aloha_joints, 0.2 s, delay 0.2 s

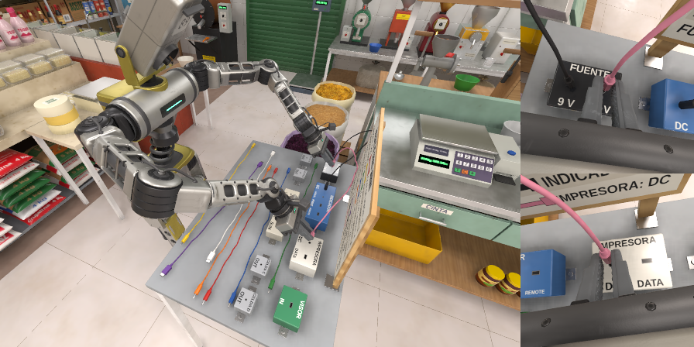R joints 95 24 -120 85 47 -45 84, 624 -105 104, 69 7 -72, 10 -99 0, 12. L joints 86 49 -109 88 44 -41 67, 619 281 92, 69 1 -72, 1 -100 0, 12. Torso joints 469. Base. Camera 638 -545 747, -28 67 -69, 92 39 1
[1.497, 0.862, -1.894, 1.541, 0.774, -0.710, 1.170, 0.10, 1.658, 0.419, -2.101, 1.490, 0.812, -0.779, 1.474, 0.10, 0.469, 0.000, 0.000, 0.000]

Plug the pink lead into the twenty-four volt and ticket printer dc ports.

[1.479, 0.857, -1.893, 1.530, 0.759, -0.701, 1.178, 0.00, 1.645, 0.414, -2.104, 1.483, 0.799, -0.775, 1.484, 0.00, 0.467, 0.000, 0.000, 0.000]
